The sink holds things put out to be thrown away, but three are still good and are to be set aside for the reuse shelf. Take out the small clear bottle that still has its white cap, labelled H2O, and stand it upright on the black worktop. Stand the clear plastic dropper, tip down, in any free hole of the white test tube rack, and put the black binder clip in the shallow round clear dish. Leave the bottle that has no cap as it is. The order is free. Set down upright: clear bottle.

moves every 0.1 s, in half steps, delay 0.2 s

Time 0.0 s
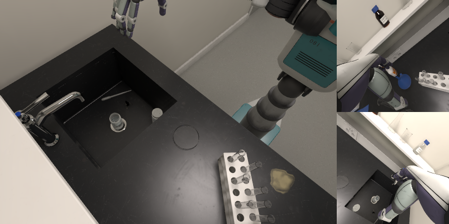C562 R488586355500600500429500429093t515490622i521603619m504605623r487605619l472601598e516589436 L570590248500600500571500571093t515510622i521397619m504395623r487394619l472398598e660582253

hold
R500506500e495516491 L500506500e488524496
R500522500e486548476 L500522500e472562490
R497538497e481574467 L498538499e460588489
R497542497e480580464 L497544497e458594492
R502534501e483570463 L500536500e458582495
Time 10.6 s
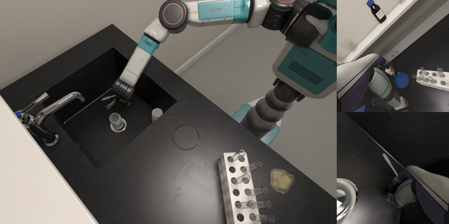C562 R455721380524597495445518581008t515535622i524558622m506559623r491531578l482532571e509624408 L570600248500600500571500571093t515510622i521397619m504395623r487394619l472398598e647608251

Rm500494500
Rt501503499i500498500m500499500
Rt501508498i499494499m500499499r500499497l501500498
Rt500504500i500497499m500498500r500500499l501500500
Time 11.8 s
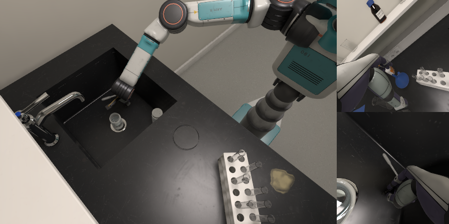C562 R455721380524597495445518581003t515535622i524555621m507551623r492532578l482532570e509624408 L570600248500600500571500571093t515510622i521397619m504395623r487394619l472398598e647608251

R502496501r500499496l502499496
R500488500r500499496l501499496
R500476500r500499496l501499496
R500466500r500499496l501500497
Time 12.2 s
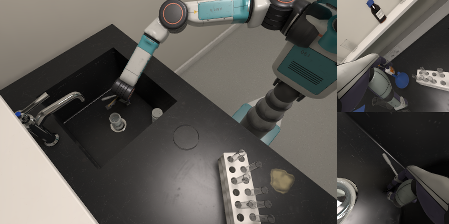C562 R455720380524597495445518581000t515538621i524556621m506549622r492530574l483531565e509624408 L570600248500600500571500571093t515510622i521397619m504395623r487394619l472398598e647608251

R502460501r500499496l501500498
R500460500
R500466500r500499496l500501498
R501480498
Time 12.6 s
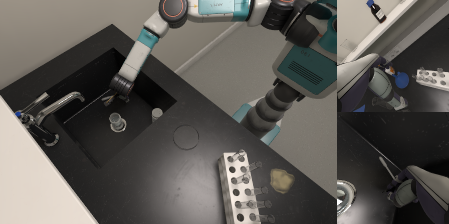C562 R455713380524597495445518581000t515538621i524556621m506549622r492529570l484530561e508620411 L570600248500600500571500571093t515510622i521397619m504395623r487394619l472398598e647608251

hold
hold
R512480489500496500500r500501498
R524460473502492501500
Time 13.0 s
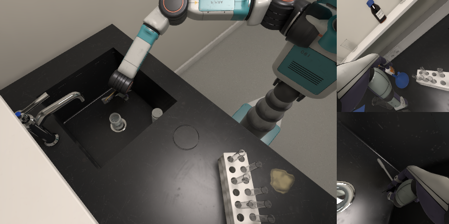C562 R455709380524597495445518581000t515538621i524556621m506549622r492528567l483531559e508618413 L570600248500600500571500571093t515510622i521397619m504395623r487394619l472398598e647608251

R536444462503488503500
R542434454503484503500
R546428450502482501500e502460507
R547428448502482501500e501462498
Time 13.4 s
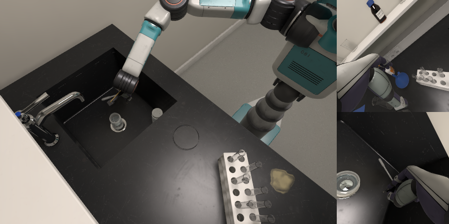C562 R461700373523597498439516577000t515538621i524556621m506549622r492529566l483531558e508614415 L570600248500600500571500571093t515510622i521397619m504395623r487394619l472398598e647608251

R547428448503482503500e503464497
R546428450503482503500e502464491
R546426450502482501500
R547426448502482501500
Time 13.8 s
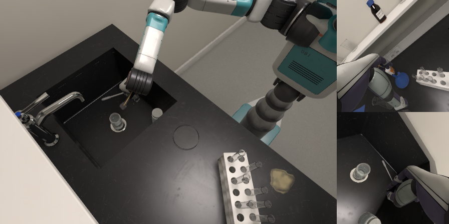C562 R471684362520598503428513568000t515538621i524556621m506549622r492529566l483531558e509606415 L570600248500600500571500571093t515510622i521397619m504395623r487394619l472398598e647608251

R547428448502482501500
R547428448501482498500
R548430446498480496500e506462474
R551434446497480495500
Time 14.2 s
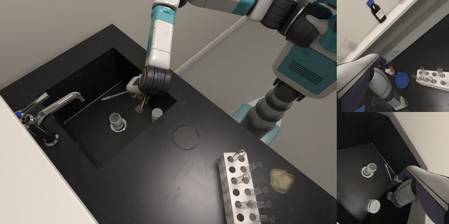C562 R481668351518598507419511558000t515538621i524556621m506549622r492529566l483531558e509598412 L570600248500600500571500571093t515510622i521397619m504395623r487394619l472398598e647608251

R555442441498480493500
R559450437498482493500
R562464432499484494500
R565474429498484496500e509480441
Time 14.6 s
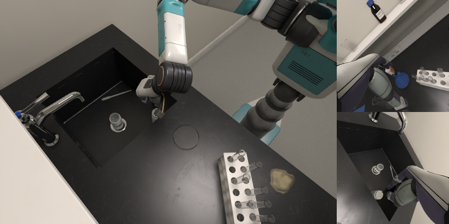C562 R492654338521597508412515544000t515538621i524556621m506549622r492529566l483531558e510591405 L570600248500600500571500571093t515510622i521397619m504395623r487394619l472398598e647608251

R565482429500484497500e513480436
R566486430500486500500e516484433
R561492434500488500500e517490434
R554500443498490499500e516494441
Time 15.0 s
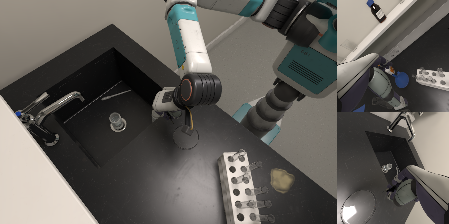C562 R507649322522597511407517533000t515538621i524556621m506549622r492529566l483531558e513587392 L570600248500600500571500571093t515510622i521397619m504395623r487394619l472398598e647608251

R532520467498494499500
R512534489
R501526498
hold
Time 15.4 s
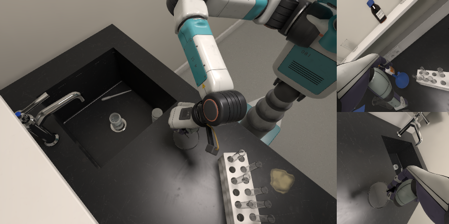C562 R516651312522597512406518528000t515538621i524556621m506549622r492529566l483531558e516586380 L571600248500600500571500571093t515510622i521397619m504395623r487394619l472398598e647608251

R502498501
hold
R499500502
R500512503
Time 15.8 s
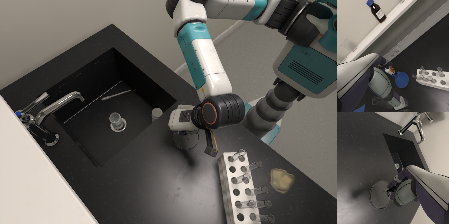C562 R516654312522597512406518527000t515538621i524556621m506549622r492529566l483531558e515588380 L571600248500600500571500571093t515510622i521397619m504395623r487394619l472398598e647608251

R503524505
R503528505500498500500
R502526504
R502524504
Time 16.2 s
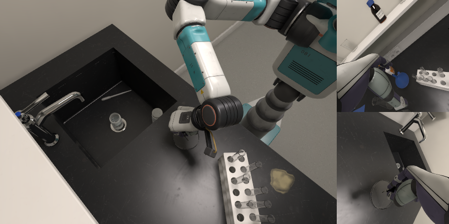C562 R516657313522597512406518527000t515538621i524556621m506549622r492529566l483531558e515589380 L570600248500600500571500571093t515510622i521397619m504395623r487394619l472398598e647608251

R503518505r499500498
R502510504t500501499i500501500m501504500r499500501l501500503
Rt500491500i501510501m501510500r499501507l500500505
Rt500485501i501515502m501521502r500501506l500501508
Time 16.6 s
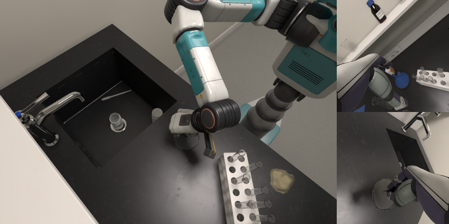C562 R517662314522597512405518527000t515538621i524556621m506549622r492529566l483531558e514592380 L570600248500600500571500571093t515510622i521397619m504395623r487394619l472398598e647608251

Rt500485501i501513501m500518501l500500505
Ri499509500m500516500r500501503l500500503
Ri499504500m500507500r500501503l500500502
Rm500503500l500500502
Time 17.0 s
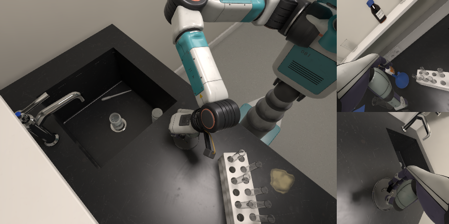C562 R517662314522597512405518527030t515525622i525571623m506568623r492530573l483531565e514592380 L570600248500600500571500571093t515510622i521397619m504395623r487394619l472398598e647608251

Rr500501503l500501502
Rl500501502
R500496500t500499500i500501500m500501500l500501504
R500482500t500495500i500505500m500505500
R500468500t500493500i500507500m500507500
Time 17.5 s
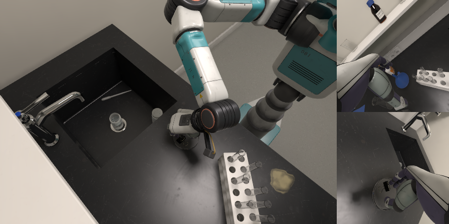C562 R517662314522597512405518527036t515522622i524573623m506573623r492532577l482532568e514592380 L570600248500600500571500571093t515510622i521397619m504395623r487394619l472398598e647608251

R502458501
R502454501e506474505
R500460500
R500468500
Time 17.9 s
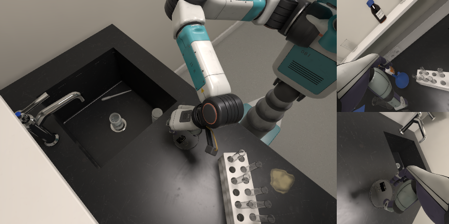C562 R517655314522597511405518527049t515516622i524580623m506580623r492532578l482532570e514589381 L570600248500600500571500571093t515510622i521397619m504395623r487394619l472398598e647608251

R502482501
R502494501
hold
hold
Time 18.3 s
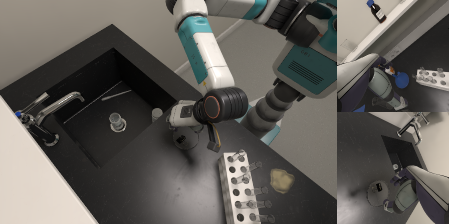C562 R517650314522597512405518527050t515515622i524580623m506580623r492532578l482532570e515586381 L570600248500600500571500571093t515510622i521397619m504395623r487394619l472398598e647608251

R482506519498506499500t500495500i500504500m500505500
R463512540494514498500t500497500i500503500m500503500
R445516556491522495500t500495500i500505500m500505500
R436518567488526493500t500498500i500502500m500502500e482518580
R432520571488526493500t500495500i500505500m500505500e486516584
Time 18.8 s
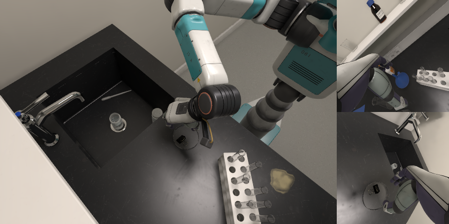C562 R513651317523597509407519531056t515512622i524583623m507583623r492532578l482532570e514587386 L571600248500600500571500571093t515510622i521397619m504395623r487394619l472398598e647608251

R432522571488526496500t500497500i500502500m500503500
R431526570488526498500t500495500i500505499m500505500
R431530570486522502500t500498501i500502500m500502500
R432532569486518504500t500495500i500505499m500505500
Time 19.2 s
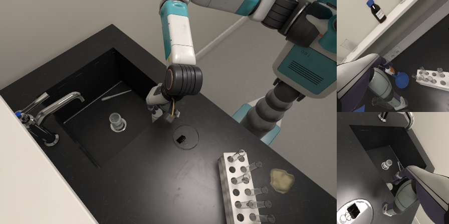C562 R498656332528596495416527547064t515508622i524587623m507587623r492532578l482532570e510592404 L570600248500600500571500571093t515510622i521397619m504395623r487394619l472398598e647608251

R433536567488516508500t500498500i500501500m500502500
R433538561490516510500t500496500i500504499m500505500e508524557
R434542560491518508500t500499500i500501500m500501500e508520548
R432544556494520508500t500495500i500504499m500504500e506518533
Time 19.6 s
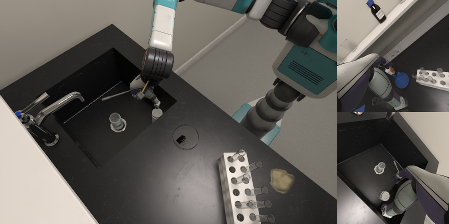C562 R483663347524595481423530556073t515504622i524591622m507592623r492532578l482532570e510599421 L570600248500600500571500571093t515510622i521397619m504395623r487394619l472398598e647608251

R432548553496524505500t500498500i500501500m500501500
R431552547499526502500t500495500i500504499m500505500
R431554544502528501500t500493500i500506498m500507500
R431554544504530501500t500490500i500509497m500510500
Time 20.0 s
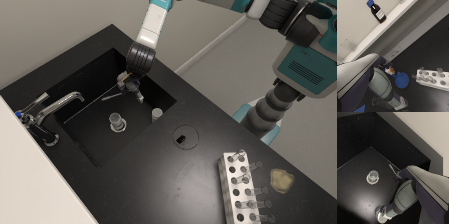C562 R467673359516595473431530566079t515500622i524594622m507595623r492532578l482532570e512604428 L570600248500600500571500571093t515510622i521397619m504395623r487394619l472398598e647608251

R431554542503530500500
R431556542503530500500
R431556542503530500500t500499500e490526448
R435554540503528500500
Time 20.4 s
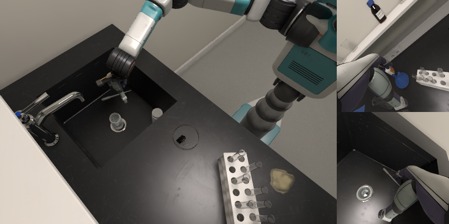C562 R452685368510595472447529580093t515491622i524602620m507604623r492532578l482532570e510609424 L570600248500600500571500571093t515510622i521397619m504395623r487394619l472398598e647608251

R441554535504524501500
R460556524502516501500
R480556512502508501500
R493546505502504501500
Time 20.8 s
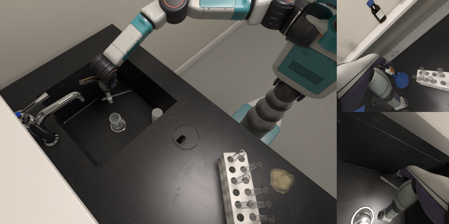C562 R437698377505596473465528590093t515490622i524603619m507605623r492532578l482532570e508617411 L570600248500600500571500571093t515510622i521397619m504395623r487394619l472398598e647608251

R499534502
R500516500
R500504500
hold
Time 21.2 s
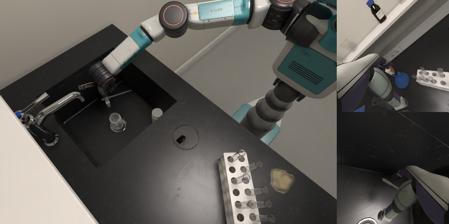C562 R434709379504596473469527591093t515490622i524603619m507605623r492532578l482532570e509625404 L570600248500600500571500571093t515510622i521397619m504395623r487394619l472398598e647608251

hold
R500508503
R502520504497500500500
R502528504
R500528503
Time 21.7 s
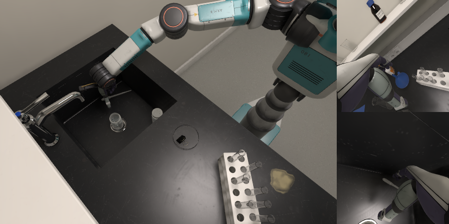C562 R434710379504596473469527591093t515490622i524603619m507605623r492532578l482532570e509626404 L570600248500600500571500571093t515510622i521397619m504395623r487394619l472398598e647608251

R502526501
R502518501
R505508494498492496500
R511500486495482493500
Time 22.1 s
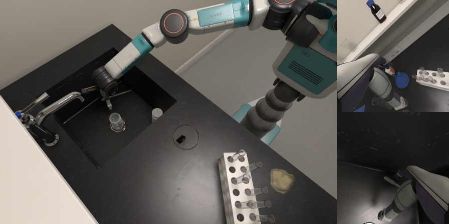C562 R434716380504596472469528591093t515490622i524603619m507605623r492532578l482532570e510630402 L570600248500600500571500571093t515510622i521397619m504395623r487394619l472398598e647608251

R515496484493474489500
R518494484493468487500
R520494485493466487500e496486512
R520494485493466487500
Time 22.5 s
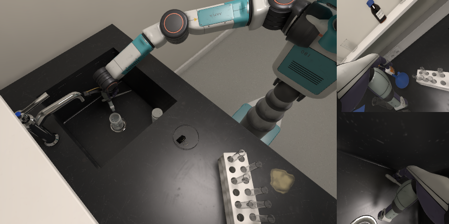C562 R437717377512595470460532586093t515490622i524603619m507605623r492532578l482532570e510630403 L570600248500600500571500571093t515510622i521397619m504395623r487394619l472398598e647608251

R523494485494466485500
R524494486496466486500
R524494486496466486500
R526494487497466485500
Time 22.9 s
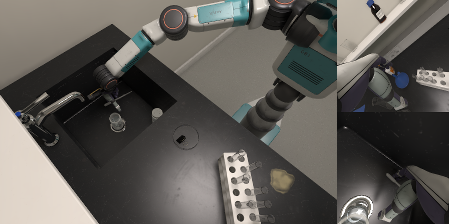C562 R442716374530591471443542571093t515490622i524603619m507605623r492532578l482532570e509628405 L570600248500600500571500571093t515510622i521397619m504395623r487394619l472398598e647608251

R527496486498468486500
R526498487499472489500
R523498490499476492500
R518496494499482494500
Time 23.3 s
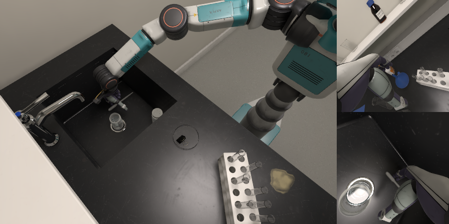C562 R448715371546586479432550554093t515490622i524603619m507605623r492532578l482532570e509628406 L570600248500600500571500571093t515510622i521397619m504395623r487394619l472398598e647608251

R511496496501490496500
hold
hold
hold
